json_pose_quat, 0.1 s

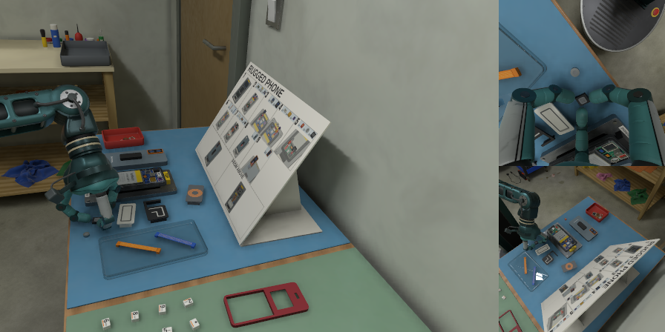R 375 -71 1, 0 0 -100, -1 100 0, 25, tips 0 -21 137, 18 10 137, -18 10 137. Base. Camera 192 -693 498, 61 62 -49, 75 -66 9
{"arm": {"position": [0.375, -0.071, 0.001], "rotation": [0.001, 0.004, -1.000, 0.002], "gripper": 0.025, "thumb": [0.000, -0.021, 0.137], "index": [0.018, 0.010, 0.137], "middle": [-0.018, 0.010, 0.137]}, "base": [0.000, 0.000, 0.000]}

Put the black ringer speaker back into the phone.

{"arm": {"gripper": 0.016, "thumb": [0.000, -0.015, 0.137], "index": [0.014, 0.007, 0.137], "middle": [-0.013, 0.007, 0.137]}}
